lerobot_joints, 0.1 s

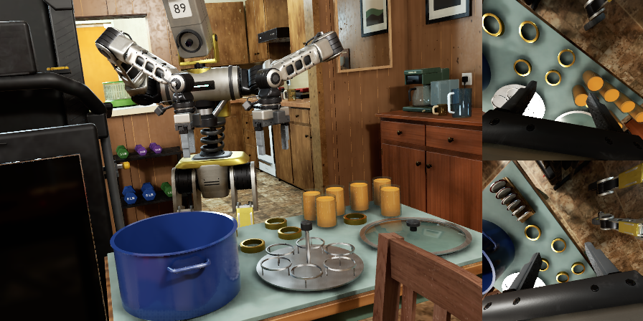R joints 125 5 -127 98 127 -58 -20, 400 0 280, 0 0 -100, -100 0 0, 76. L joints 124 55 -131 114 -77 72 -85, 400 259 270, 0 0 -100, -70 71 0, 88. Torso joints 469. Base. Camera 1742 284 492, -98 -9 -18, -8 99 -9
{"right_j1.pos": 125.0, "right_j2.pos": 4.5, "right_j3.pos": -127.4, "right_j4.pos": 97.7, "right_j5.pos": 126.9, "right_j6.pos": -57.7, "right_j7.pos": -20.0, "right_grip.pos": 69, "left_j1.pos": 123.8, "left_j2.pos": 55.3, "left_j3.pos": -130.6, "left_j4.pos": 114.1, "left_j5.pos": -77.1, "left_j6.pos": 72.3, "left_j7.pos": -85.3, "left_grip.pos": 80, "t1.pos": 468.5, "forward.pos": 0.0, "left.pos": 0.0, "turn_left.pos": 0.0}

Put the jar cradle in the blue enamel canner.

{"right_j1.pos": 125.1, "right_j2.pos": 4.5, "right_j3.pos": -127.3, "right_j4.pos": 98.0, "right_j5.pos": 126.9, "right_j6.pos": -57.7, "right_j7.pos": -19.9, "right_grip.pos": 69, "left_j1.pos": 124.0, "left_j2.pos": 55.5, "left_j3.pos": -130.6, "left_j4.pos": 114.5, "left_j5.pos": -77.2, "left_j6.pos": 72.4, "left_j7.pos": -84.7, "left_grip.pos": 80, "t1.pos": 468.5, "forward.pos": 46.1, "left.pos": 0.0, "turn_left.pos": 0.0}
